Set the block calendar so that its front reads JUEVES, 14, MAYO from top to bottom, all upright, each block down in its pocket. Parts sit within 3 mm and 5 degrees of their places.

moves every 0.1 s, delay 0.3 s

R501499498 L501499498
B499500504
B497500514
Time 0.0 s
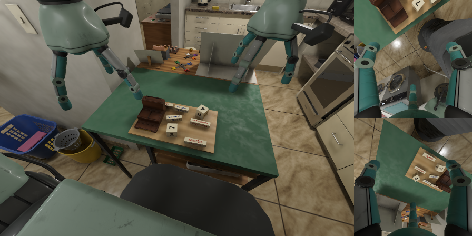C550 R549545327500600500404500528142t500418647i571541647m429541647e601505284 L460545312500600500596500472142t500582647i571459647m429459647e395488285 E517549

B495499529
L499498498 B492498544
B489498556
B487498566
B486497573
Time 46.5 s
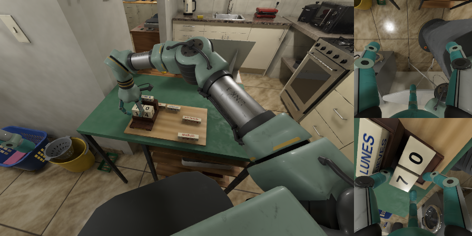C547 R451610364501600504482504402063t500447647i528517646m472517646e514536334 L421546271500600500594500534142t500582647i571459647m429459647e384489210 E481547

hold
R502487500
R502476501500499500500
R505464503500495500500
R510462505500489500500
R516465510500480501500
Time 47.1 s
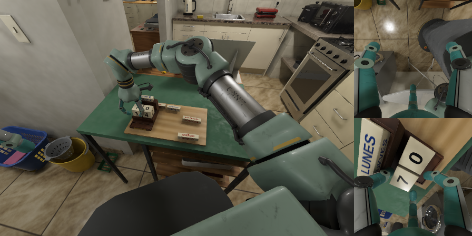C547 R452608365501600504482504402064t500448646i529517647m471517647e514536334 L421546271500600500594500534142t500582647i571459647m429459647e384489210 E481547

R521473513499472501500
R525482516499467501500
R526488517499465501500
R526494518500464501500
R525497518500464501500
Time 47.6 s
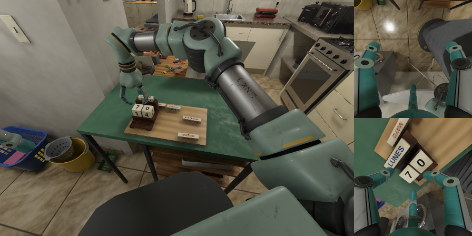C547 R457594369500600503509503400064t500448646i529517647m471517647e519527334 L421546271500600500594500534142t500582647i571459647m429459647e384489211 E481547

R525499519501464501500
R525500520501464502500
R524502520501464502500
R524504521501465502500
R522511520502466501500
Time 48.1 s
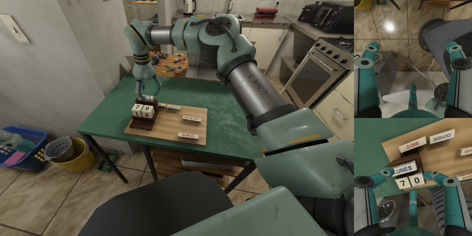C547 R467592378497600502560504420064t500448646i529517647m471517647e527526337 L421546271500600500594500534142t500582647i571459647m429459647e384489210 E481547

R521520519502468501500
R518531517502471501500
R516537515502475501500
R513537512502480501500
R510532509502485501500
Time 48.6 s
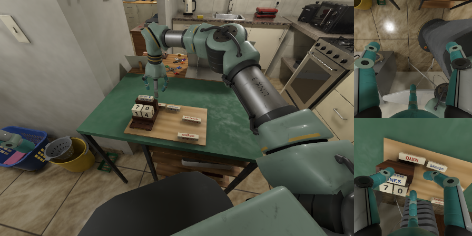C547 R476597387493600501592507461064t500448646i529517647m471517647e533530339 L421546271500600500594500534142t500582647i571459647m429459647e384489210 E481547

R506520504501491501500
R503509501
hold
hold
hold
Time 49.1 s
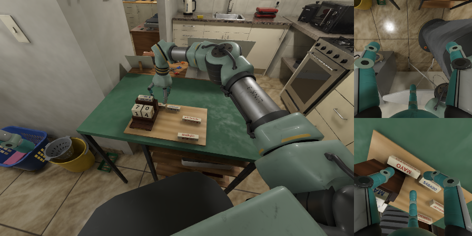C547 R480611392492600501599508486064t500448646i529517647m471517647e535541342 L421546271500600500594500534142t500582647i571459647m429459647e384489210 E481547

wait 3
R501498498
hold
hold
R501499498
hold
hold
Rt500521500i498499500m501499500
Rt500514505
Rt500525498
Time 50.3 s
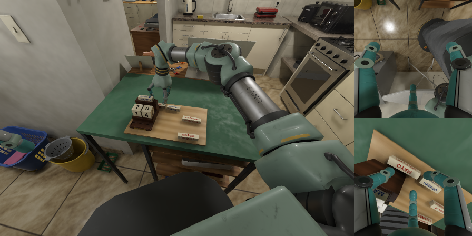C547 R480612392491600501599509486064t500448646i529517647m471517647e535541342 L421546271500600500594500534142t500582647i571459647m429459647e384489210 E481547

Rt500533488
Rt500536482
Rt500530481
Rt500523483
Rt500519485
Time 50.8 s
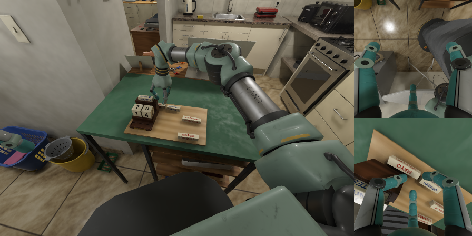C547 R480612392491600501599509486037t500484642i528516646m472516647e535541342 L421546271500600500594500534142t500582647i571459647m429459647e384489210 E481547

Rt500517486
Rt500515483
Rt500511484
Rt500506488
Rt500501493
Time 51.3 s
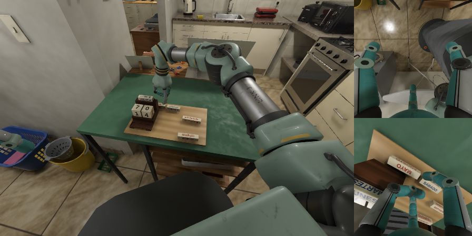C547 R480612392491600501599509486040t500520616i527516646m472516647e535541342 L421546271500600500594500534142t500582647i571459647m429459647e384489210 E481547

R501500499t500498500
R499508499t500498501
R496516499t500499500
R495522499
R494523499t500500498
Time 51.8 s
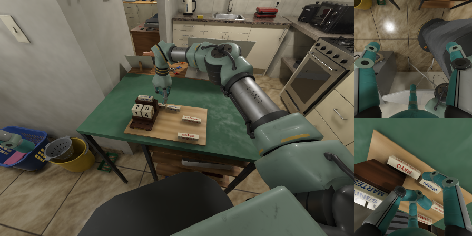C547 R480612392491600501599509486045t500527602i527516646m472516647e535541342 L421546271500600500594500534142t500582647i571459647m429459647e384489210 E481547

R496520500t500500498
R497516499t500500497
R499509499
hold
hold
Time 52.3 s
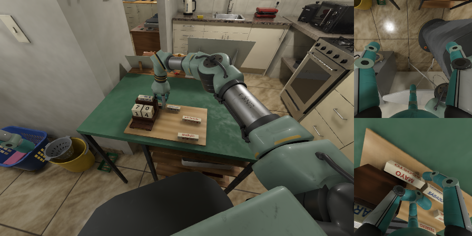C547 R477622393491600501599509486044t500526600i527516646m472516647e531548341 L421546271500600500594500534142t500582647i571459647m429459647e384489210 E481547

Rt500501500
Rt500501501
Rt500501502i497498501m504498501
Rt500501502m503498501
Rt500501503i497498501m503498501
Ri497498501m503498501
Ri497498501m503498501
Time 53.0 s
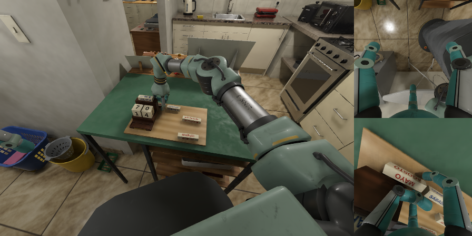C547 R477623393491600501599509486044t500528599i527516647m472516647e530550341 L421546271500600500594500534142t500582647i571459647m429459647e384489210 E481547

Ri497498501m503498501
Ri497498501m503498501
Ri497498501m503498501
Ri496498501m504498501
Ri495498500m505498500
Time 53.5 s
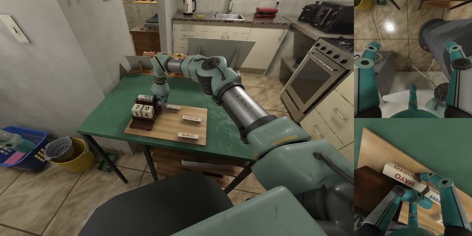C547 R477623393491600501599509486038t500529602i523513648m477513649e530550341 L421546271500600500594500534142t500582647i571459647m429459647e384489210 E481547

Ri495497499m505497499
Ri494497498m506497498
Ri493496498m507496498
hold
R502497498i494499498m506498498
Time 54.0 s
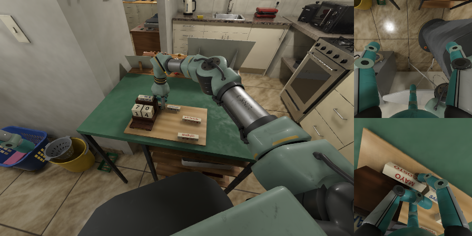C547 R477623393491600501599509486031t500529602i518510649m482510650e530550341 L421546271500600500594500534142t500582647i571459647m429459647e384489210 E481547

R502492500m506500498
R502485502
R502479505
R503476505
R503482503
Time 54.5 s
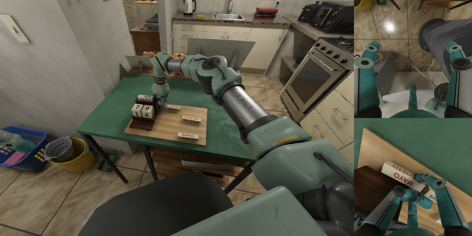C547 R477623393491600501599509486028t500529602i517508649m483508649e530549341 L421546271500600500594500534142t500582647i571459647m429459647e384489210 E481547

R502490500
hold
hold
hold
hold
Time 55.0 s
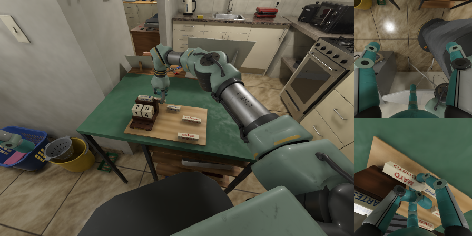C547 R477615395491600501599509486028t500529602i517508649m483509649e528546341 L421546271500600500594500534142t500582647i571459647m429459647e384489210 E481547

hold
R502499498
hold
hold
R509490498
R517481499
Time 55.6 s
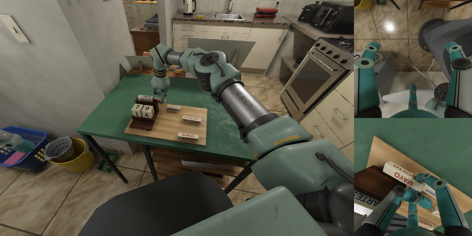C547 R477615395491600501599509486028t500529602i517508649m483509649e528546340 L421546271500600500594500534142t500582647i571459647m429459647e384489210 E481547

R528470500500499500500
R536467498499498500500
R547469490498495501500
R554475481497490501500
R551484472496481501500
R539492466496472501500
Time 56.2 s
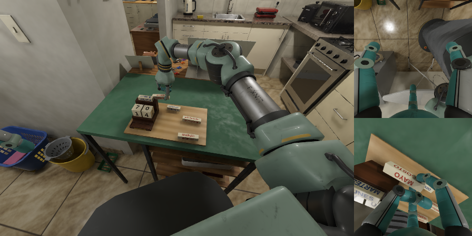C547 R485607395492600501599508487028t500529602i517508649m483509649e537539342 L421546271500600500594500534142t500582647i571459647m429459647e384489210 E481547

R520497466497466502500
R505499470498464503500
R494501473499464503500
R489505475499465503500
R484509477500465504500
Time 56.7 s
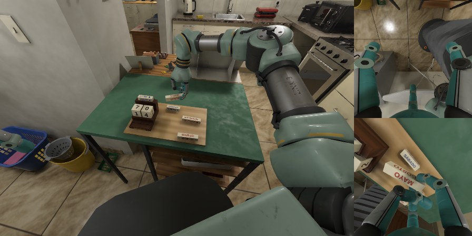C547 R504601384491599494598510518028t500529602i517508649m483509649e561531341 L420546271500600500594500534142t500582647i571459647m429459647e384489210 E481547

R481513478500466504500
R479515480500468504500
R479517481500472504500
R480518484501476504500
R483519485501480504500
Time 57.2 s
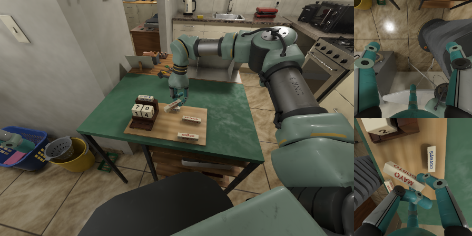C547 R499604373491599488573515566028t500529602i517508649m483509649e562532341 L420546271500600500594500534142t500582647i571459647m429459647e384489210 E481547

R489521491501487503500
R496522495
R500516499
R501507499500500500500
hold
